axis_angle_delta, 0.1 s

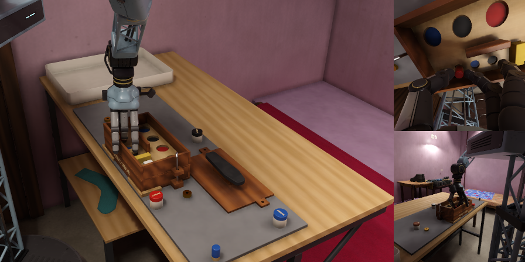R 404 212 116, -7 2 -100, 39 -92 -5, 20, tips 0 -23 175, 30 94 177, 0 20 178, -30 95 176. Camera 889 -1025 891, -16 85 -51, 98 20 2

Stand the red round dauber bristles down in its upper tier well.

position: 0.0 0.0 0.2; gripper: 2.1; thumb: 0.0 -0.1 0.0; index: 0.0 0.1 0.0; middle: 0.0 0.0 0.0; ring: 0.0 0.0 0.0
